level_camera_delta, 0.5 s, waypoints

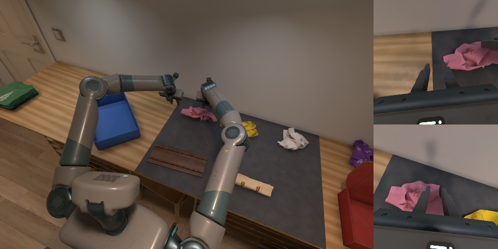R 160 857 936, 10 88 46, 98 0 -21, 33. L -43 829 935, 14 88 45, 96 -1 -29, 35. Base. Camera 1820, 3 74 67, 100 -3 0

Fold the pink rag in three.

R506541523497501501500 L499500500500501501500 B500500500
